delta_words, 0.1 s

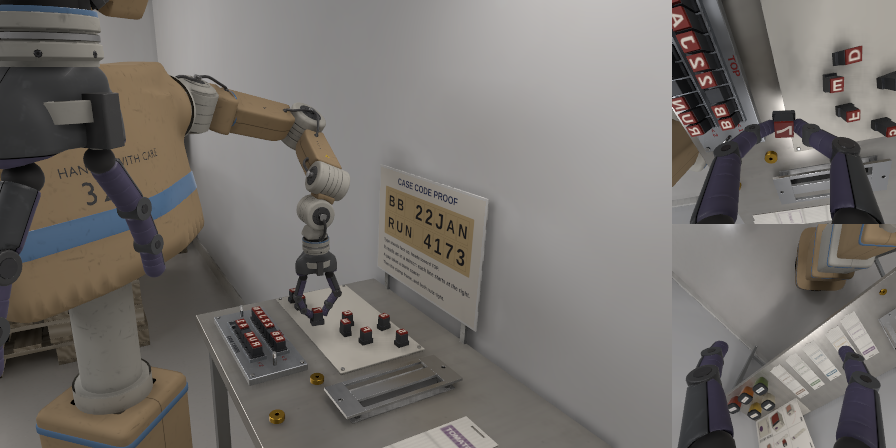R -165 149 304, 0 100 0, 28 0 96, 126, tips 0 -74 146, 0 74 147. L -41 538 1038, 1 100 0, 96 -1 29, 16, tips 0 17 145, 0 -16 146. Base. Camera 630, 0 30 95, 100 0 0

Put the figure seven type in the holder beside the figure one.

R right 0i500500500 L left 52 away 16 ccw 3 tipleft 1 close 15t500488495i500519492 B500500500
